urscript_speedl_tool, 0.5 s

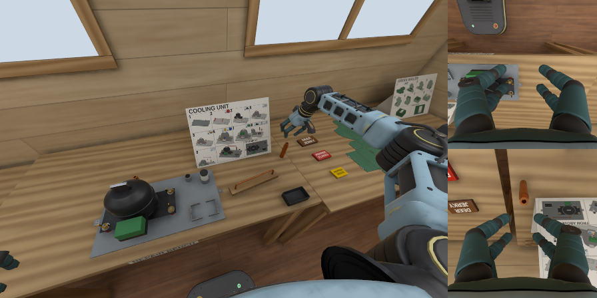R 319 461 565, -8 96 26, -96 0 -27, 36, tips 19 -26 131, 19 26 131, -19 26 131, -19 -26 131. L -456 376 15, 0 100 -1, -96 0 -28, 50, tips 18 33 131, 19 -33 131, -19 -33 131, -19 33 131. Base. Camera 626, 0 72 70, 100 0 0

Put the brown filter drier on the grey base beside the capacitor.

speedl(in_tool([0.027, 0.005, 0.080, 0.00, 0.00, 0.00]), a=5) # right
rq_move(173) # right
set_thumb([0.000, 0.000, 0.000]) # right
set_index([0.000, 0.000, 0.000]) # right
set_middle([0.000, 0.000, 0.000]) # right
set_ring([0.000, 0.000, 0.000]) # right
speedl(in_tool([0.000, 0.000, 0.000, 0.00, 0.00, 0.00]), a=5) # left
rq_move(141) # left
set_thumb([0.000, 0.000, 0.000]) # left
set_index([0.000, 0.000, 0.000]) # left
set_middle([0.000, 0.000, 0.000]) # left
set_ring([0.000, 0.000, 0.000]) # left
set_base([0.000, 0.000, 0.000])
